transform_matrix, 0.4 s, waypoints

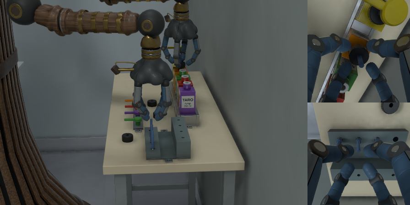R 502 -347 123, -1 0 -100, 71 70 0, 30, tips 0 -25 179, 25 0 179, 0 25 179, -25 0 179. L 636 124 168, 1 19 -98, 33 93 18, 44, tips 0 32 179, 32 1 179, 0 -32 178, -33 0 179. Base. Camera 458 -1734 656, 3 94 -34, 100 -4 -1
right matrix: -0.704 0.710 -0.005 0.502 0.710 0.704 0.002 -0.347 0.005 -0.003 -1.000 0.123; gripper: 0.030; thumb: 0.000 -0.025 0.179; index: 0.025 0.000 0.179; middle: 0.000 0.025 0.179; ring: -0.025 0.000 0.179
left matrix: -0.944 0.330 0.005 0.636 0.324 0.927 0.190 0.124 0.058 0.181 -0.982 0.168; gripper: 0.044; thumb: 0.000 0.032 0.179; index: 0.032 0.001 0.179; middle: 0.000 -0.032 0.178; ring: -0.033 0.000 0.179
base: 0.000 0.000 0.000

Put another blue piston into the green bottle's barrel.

right matrix: -0.704 0.710 -0.005 0.502 0.710 0.704 0.002 -0.347 0.005 -0.002 -1.000 0.123
left matrix: -0.903 -0.430 0.000 0.637 -0.422 0.886 0.190 0.125 -0.082 0.171 -0.982 0.168; index: 0.033 0.001 0.179; middle: 0.001 -0.032 0.178; ring: -0.032 0.000 0.179
